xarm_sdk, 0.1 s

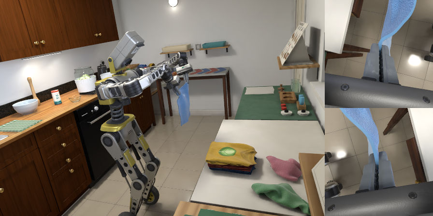R 435 30 1085, 25 42 -87, 97 -10 23, 3. L 439 229 1109, 24 -48 -84, -97 -3 -25, 3. Base. Camera 953 -1423 1501, -39 87 -31, 92 36 -14
right.set_servo_cartesian([434.6, 30.3, 1084.8, 164.9, -25.8, 91.0])
right.set_gripper_position(21)
left.set_servo_cartesian([439.4, 228.8, 1109.0, -163.3, -28.3, -96.3])
left.set_gripper_position(20)
base.move(0.0, 0.0, 0.0)

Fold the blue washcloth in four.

right.set_servo_cartesian([431.9, 28.6, 1089.1, 166.1, -23.3, 92.5])
right.set_gripper_position(0)
left.set_servo_cartesian([434.8, 229.2, 1103.9, -164.8, -30.0, -97.1])
left.set_gripper_position(6)
